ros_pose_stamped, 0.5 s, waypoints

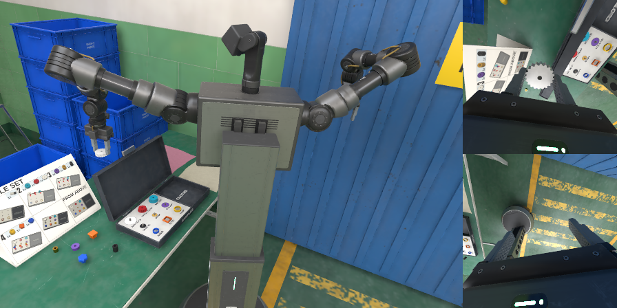R 374 -492 1299, 0 0 -100, -1 -100 0, 110. L 211 612 1132, 0 1 -100, -33 -94 -1, 54. Base. Camera -997 122 1845, 87 -6 -50, -3 -100 8
right_pose: {position: {x: 0.3738, y: -0.4917, z: 1.2995}, orientation: {x: -1.000, y: 0.004, z: 0.001, w: 0.002}}
right_gripper: {position: 0.1100}
left_pose: {position: {x: 0.2113, y: 0.6118, z: 1.1318}, orientation: {x: -0.986, y: 0.168, z: 0.000, w: 0.003}}
left_gripper: {position: 0.0536}
base: {forward: 0.0000, left: 0.0000, turn_left: 0.000}

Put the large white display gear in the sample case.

right_pose: {position: {x: 0.3741, y: -0.4926, z: 1.2986}, orientation: {x: -1.000, y: 0.005, z: 0.001, w: 0.002}}
left_pose: {position: {x: 0.1157, y: 0.5752, z: 1.1191}, orientation: {x: -0.985, y: 0.172, z: -0.001, w: 0.001}}
left_gripper: {position: 0.0436}
base: {forward: 0.0000, left: 0.0000, turn_left: -0.001}
